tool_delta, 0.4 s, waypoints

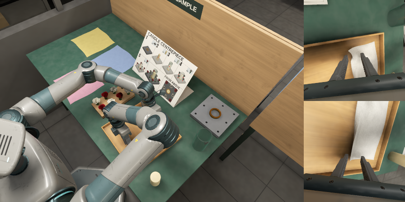R -116 1042 385, 23 92 -30, 57 -38 -73, 44. L 38 1042 506, 24 92 -30, 57 -38 -73, 44. Base. Camera 1078, 1 84 54, 100 -1 0

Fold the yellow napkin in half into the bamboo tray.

R500503474505501500503 L500504473505499500503 B500500500
